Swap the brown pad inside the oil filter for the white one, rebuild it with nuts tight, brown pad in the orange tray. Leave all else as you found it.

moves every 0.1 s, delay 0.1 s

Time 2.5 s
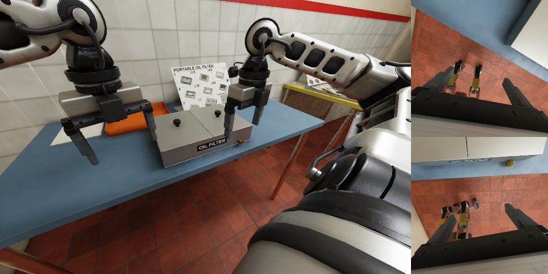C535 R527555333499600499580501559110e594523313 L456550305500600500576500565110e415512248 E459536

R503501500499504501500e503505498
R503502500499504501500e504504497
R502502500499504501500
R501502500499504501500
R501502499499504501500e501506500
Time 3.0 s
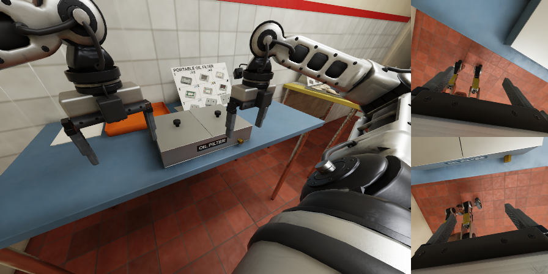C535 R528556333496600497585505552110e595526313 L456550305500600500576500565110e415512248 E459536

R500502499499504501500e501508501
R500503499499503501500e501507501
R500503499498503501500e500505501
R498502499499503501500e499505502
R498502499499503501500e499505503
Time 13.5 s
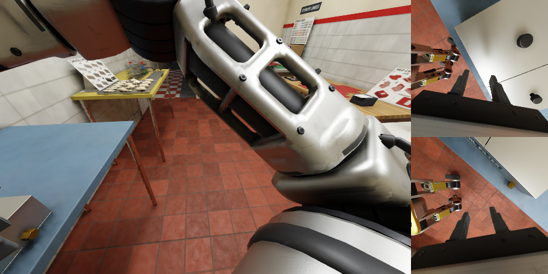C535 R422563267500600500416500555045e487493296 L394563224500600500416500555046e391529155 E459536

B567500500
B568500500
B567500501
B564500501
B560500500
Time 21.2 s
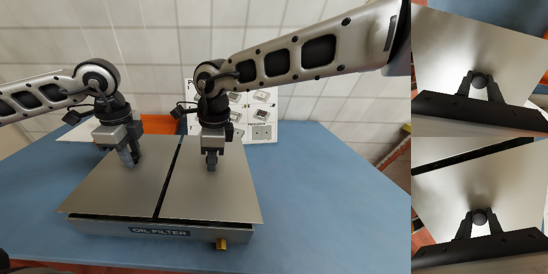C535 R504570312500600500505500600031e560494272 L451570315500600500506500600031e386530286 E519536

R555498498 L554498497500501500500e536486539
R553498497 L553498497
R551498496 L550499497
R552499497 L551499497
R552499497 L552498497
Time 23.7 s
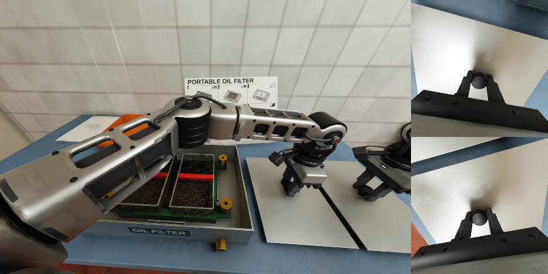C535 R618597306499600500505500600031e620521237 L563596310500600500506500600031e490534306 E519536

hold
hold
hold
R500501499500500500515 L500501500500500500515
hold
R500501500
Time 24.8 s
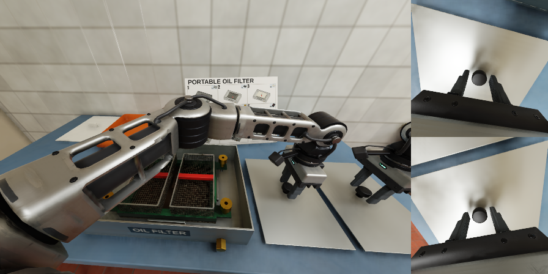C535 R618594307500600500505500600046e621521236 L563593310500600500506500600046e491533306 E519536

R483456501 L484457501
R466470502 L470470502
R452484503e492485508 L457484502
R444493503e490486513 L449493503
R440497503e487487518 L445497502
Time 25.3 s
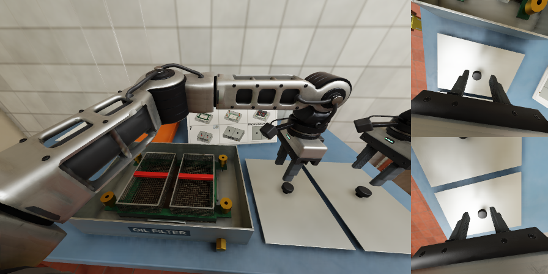C535 R604575307500600501505499600046e618512237 L550575311500600501507499600046e478522312 E519536

R439497503 L444498502
R439497502 L444498503
R439497503 L444498503
R439498503 L444498502
R439498503 L444498502e444497494
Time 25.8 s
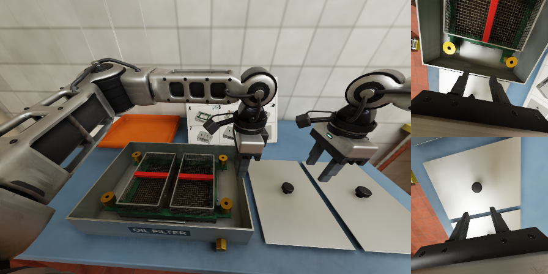C535 R571573309500600500506500600046e609506249 L520573312501600501506499600046e448521319 E519536

R439497503 L444498503e445500490
R439496503 L444498503e444504486
R439497503 L444498503
R439498503 L444498502
R439497503 L444497502
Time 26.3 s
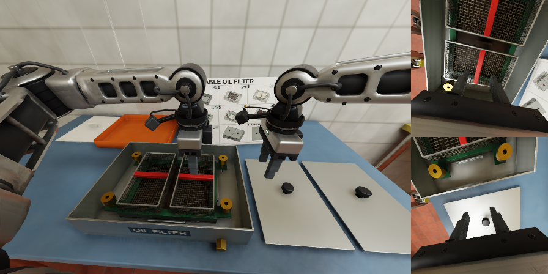C535 R540572310500600500506500600046e590502265 L492572313501600500506500600046e417523312 E519536

R439497503 L444497503
R439497503 L444497503
R439497503501501500500 L445498502
R453498502 L458498502
R479499501 L480499501
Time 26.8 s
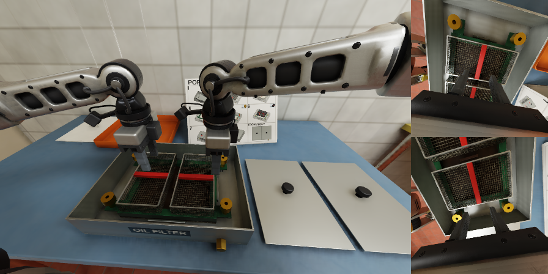C535 R503570312500600500506500600046e563502275 L458570315501600500507500600046e390528293 E519536

R498500501500500501500
L502500500
L500501500500499500500
hold
L500500500
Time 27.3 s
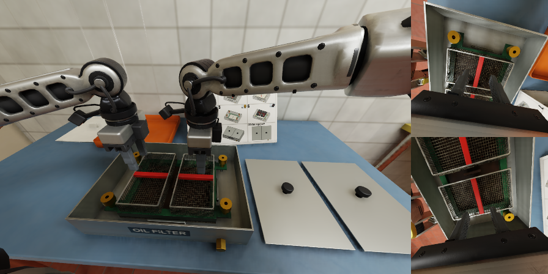C535 R497570312500600500507500600046e559502276 L453570315500600500506500600046e387529289 E519536

hold
hold
hold
R501500501
hold
hold
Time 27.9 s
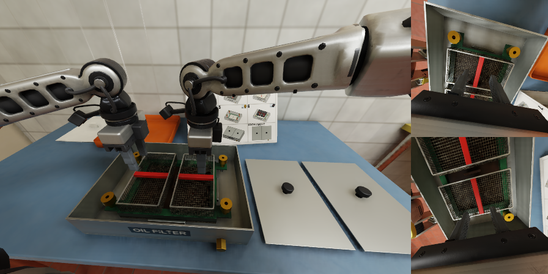C535 R497570313500600501506500600046e559502276 L453570315500600500506500600046e387529289 E519536

hold
R500515500500499500500 L501515500
R500529500499499500500 L501530501
R499531500 L500531501
R499527500 L500526500500501500500
R500524499 L500524499
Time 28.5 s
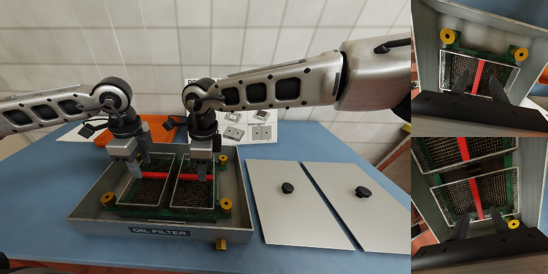C535 R497580313500600499506501600046e558507278 L454580315500600500506500600046e387532288 E519536

R500522500 L500522500
R500513500 L500513500
R500504500 L500504500
hold
R500500500500500500460 L500500500500500500460
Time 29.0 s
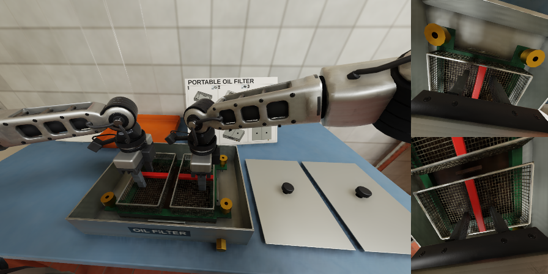C535 R497589313500600500506500600046e558511280 L454589315500600500507500600046e387534288 E519536

R500500500500500500460 L500500500500500500460
R500500500500500500465 L500500500500500500471
hold
R500498500 L500498500
R500491500 L500491500
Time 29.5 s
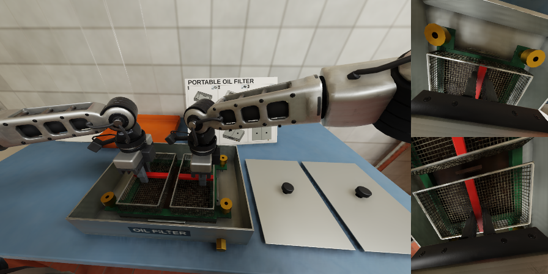C535 R497589313500600500506500600013e558511280 L454589315500600500507500600013e387534288 E519536

R500482500 L500482500
R500474500e501493498 L500474500e501491501
R500469500e501484493 L500469500
R500467500 L501467500
R500469500 L500470500
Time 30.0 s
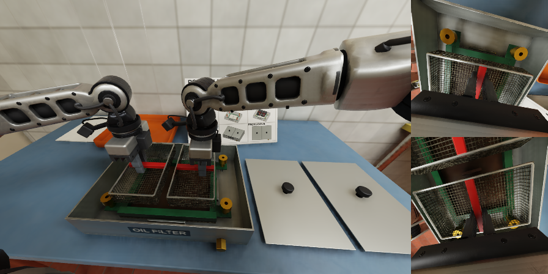C535 R497576312500600500506500600013e558506278 L454576315500600500507500600013e387530288 E519536

R500481500 L500482500
L500494500
hold
R500500500
R504500500 L504500500
R524500497 L520500497
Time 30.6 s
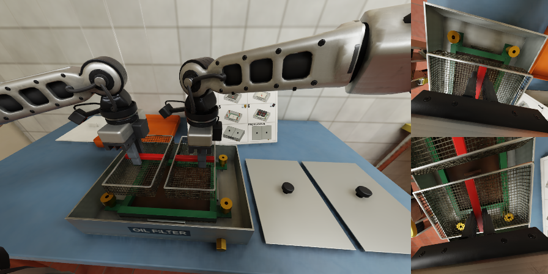C535 R497569312500600500506500600013e558502276 L454569315500600500507500600013e388529289 E519536

R545500495 L538500495
R555499494 L547499494
R555499493 L547499494e536486531
R553499493 L545500494e539487528
R554500493 L545499494
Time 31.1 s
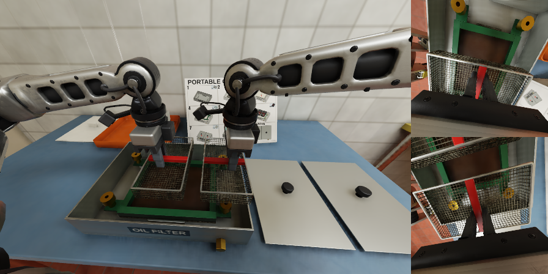C535 R520570310499600500506500600013e578500270 L472570313500600500507500600013e402524303 E519536

R555500493 L546499493
R554499493 L546499494
R553499493 L546500494
R554500494 L546500494500499499500
R554500493 L546500494
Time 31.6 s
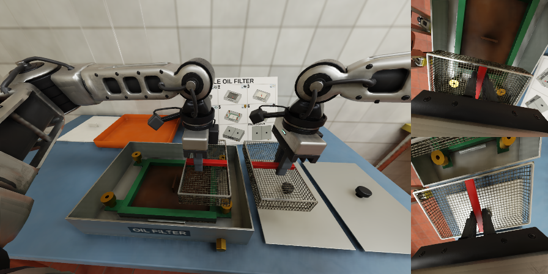C535 R549570306500600500506500600013e600501256 L498570309500600500507500600013e426520315 E519536

R554500493 L546500494e546493505
R554500493 L545499493
R554499494 L545499494
R553499494e517508473 L545500494
R550503494e514508476 L543503494
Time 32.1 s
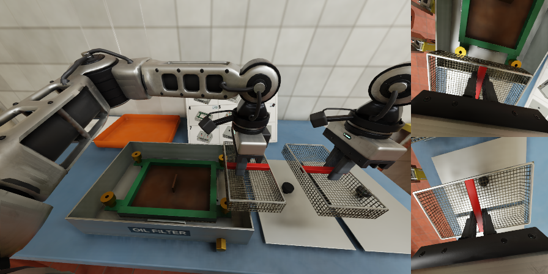C535 R580569303499600500505500600013e615507240 L523569306500600500506500600013e452518318 E519536

R536518496e511511484 L530518496
R519534497 L516534498
R507546500 L506546500
R502549500 L501549500
R500538500 L500539500
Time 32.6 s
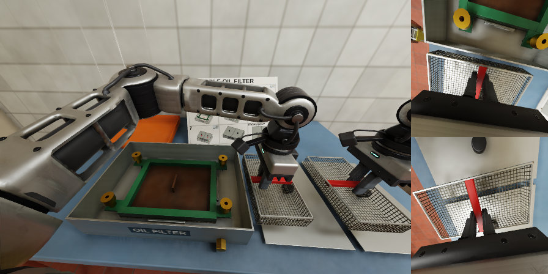C535 R596580301500600500505500600013e620515234 L537580304500600500506500600013e466524317 E519536

R499523500501500500500 L499523500
R499510500 L499510500
hold
hold
R500501500500500500533 L500501500500500500533
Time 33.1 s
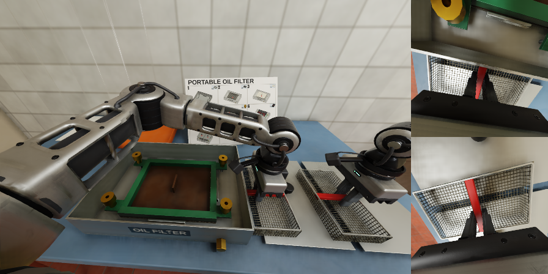C535 R596595301500600500505500600013e621519236 L537595304500600500506500600013e467531317 E519536

hold
hold
hold
R500491500 L500491500
R500477500 L500477500
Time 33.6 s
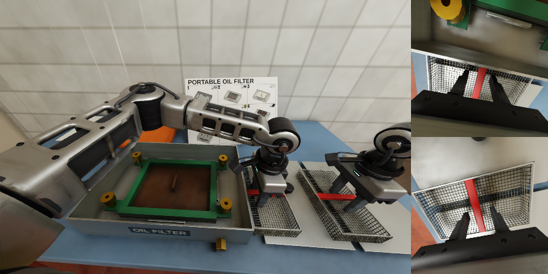C535 R596595301500600500505500600046e621519236 L537595304500600500506500600046e467531317 E519536

R497464501e498485495 L496465500500509500500
R493457503500501500500e495481498 L490458500500526500500
R483463507500501500500 L476463501500537501500
R471479512 L459478502500541501500
R463491517500501500500 L447491502500541500500
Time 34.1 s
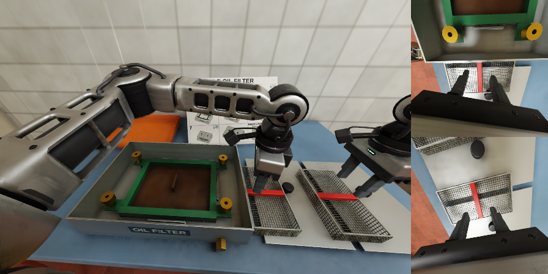C535 R592577302500600500507500600046e619512236 L532577304500600500538500592046e461522318 E519536

R458497519 L440497502500541500500
R457499518 L438499502500541501500
R457499518 L438500502500542501500
R456499519500501500500e473493530 L438500502499542501500e437506484
R456499519e471494529 L438500502499541501500e437506477
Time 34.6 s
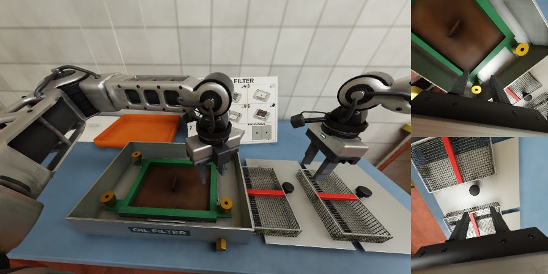C535 R570575312500600500507500600046e608508251 L500575305501600501593499537046e429525317 E519536

R457499518e471497527 L437500502500541501500e438508469
R457499518e469499526 L437500501500541501500
R457499519500501501500 L438499501500541501500
R457499519 L438500502500541501500
R467500514 L452500501500532501500
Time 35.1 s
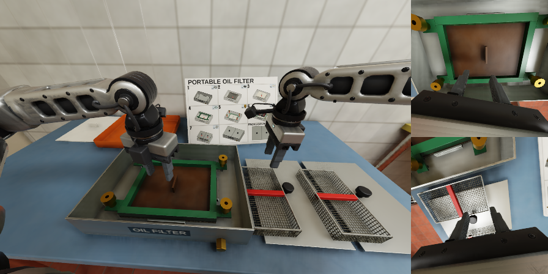C535 R546574322500600500509500600046e591506267 L466574306501600501592500461046e395529298 E519536

R485500506 L477500500500515501500
L495500501
R502500500
R500500500
hold
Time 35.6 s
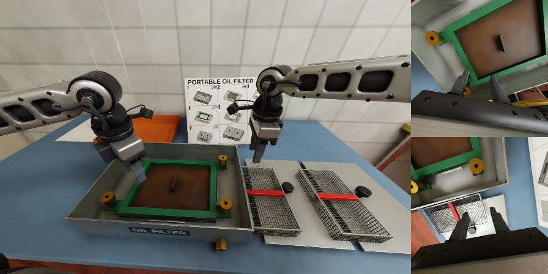C535 R537574326500600500509500600046e583507272 L453574307500600501577500436046e385532286 E519536

B500500501
B500500511
B500500528
R498500500 B500500544
L499500499 B500500552
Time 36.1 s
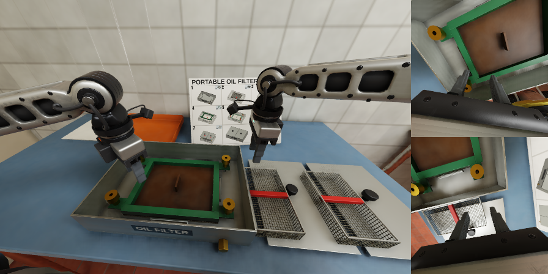C535 R537574326500600500509500600046e583507271 L453574307500600501577501436046e385532286 E519536

L499500499 B500500551
B500500541
B500500524
R501500500 L501500500
R502500500 L502500501
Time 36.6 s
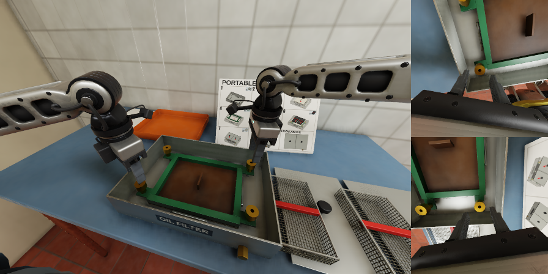C535 R537574326500600500509500600046e583507272 L453574307500600501577500436046e385532286 E519536

hold
hold
hold
hold
hold
R499514500500518500500 L500514499500515500500
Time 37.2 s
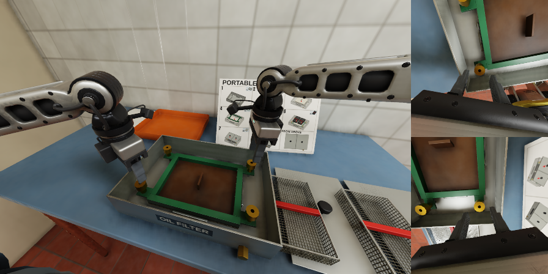C535 R537574326500600500509500600046e584507272 L454574307500600501577500436046e385532286 E519536

R498528500500534500500 L500528499499529500500
R499533500500525500500 L500533500499521500500
R500529500500509500500 L500529500500507500500
R500518500 L500517499
R500506500500496500460 L500505500501496500460
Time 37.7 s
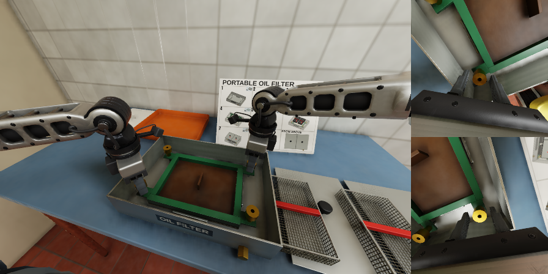C535 R537585326500600500541500591046e583511274 L454586307500600499556500417046e385535285 E519536

R500500500500476500460 L500500500500476500460
R500499500500454500460 L500500500500454500460
R500500500500444500490 L500500500500445500490
R500500500500443500490 L500500500500443500473
R500500500500443500490 L500500500500442500500
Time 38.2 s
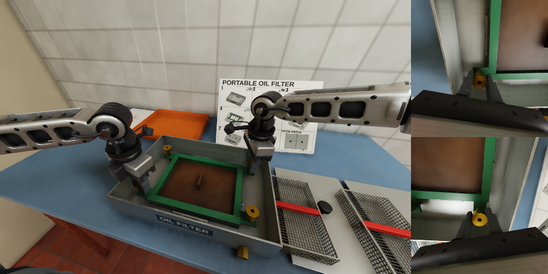C535 R537588326500600500486500599029e584515274 L454588307500600500592500460027e385535285 E519536

R500500500500443500500 L500500500500443500500
R500500501500443500500e502505500 L500500500500443500500e500497499
R500500501500443500500 L500500500500443500500
R500500501500443500500 L500500500500443500500
R500500501500443500500 L500500500500443500500
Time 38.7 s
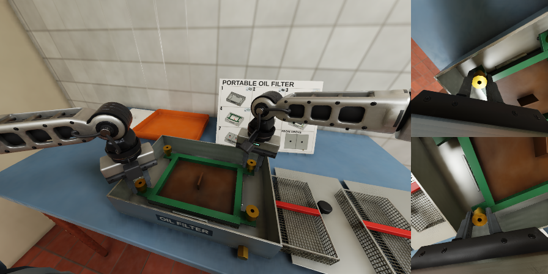C535 R537588326500600500406500534029e585519275 L454588307500600500578500563027e385535285 E519536

R499500501500443500500 L500500500500443500500
R499500501500444500500 L500500500500443500500
R499500501500444500500 L501500500500444500500
R499500501500443500500 L501500500500444500500
R499500501500443500500 L500500500500443500500
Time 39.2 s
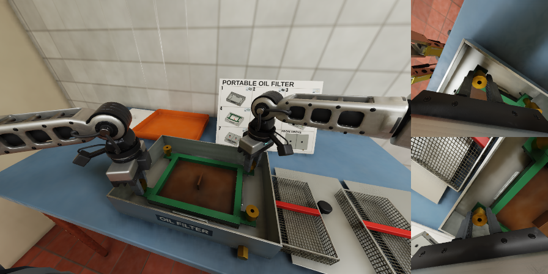C535 R537588326500600500426500433029e587523275 L453588306500600500481500598027e384535285 E519536

R498500501500443500500e499502501 L500500500500443500500e500498501
R498500501500443500500 L500500500500443500500
R498500500500443500500 L500500501500443500500
R498500500500443500500 L500500501500443500500
R498500500500443500500 L500500501500443500500
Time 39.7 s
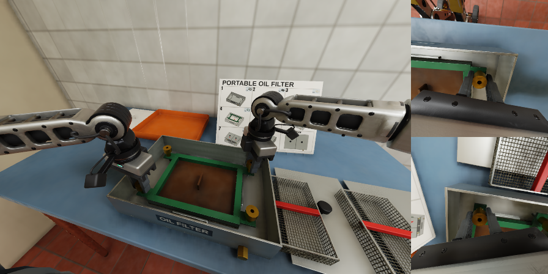C535 R537588326500600500513500401029e587525275 L453588306500600500408500540027e384535285 E519536

R498500500500443500500 L500500501500443500500
R498500500500443500500 L500500501500443500500e500497501
R499500499500443500500 L500500501500443500500
R499500499500443500500 L500500501500444500500
R499500499500443500500 L500500500500444500500
